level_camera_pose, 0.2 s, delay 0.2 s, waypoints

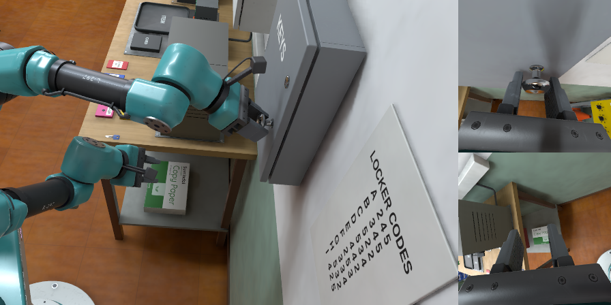R -98 773 552, 64 67 37, -3 51 -86, 38. L 128 524 505, 84 54 -7, -8 0 -100, 35. Camera 1048, 10 77 63, 99 -13 0
R475693388564567537497551414038 L532631376584554493492500400035

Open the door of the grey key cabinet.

R469703401571566525502534406038 L521631379582554482479500402000
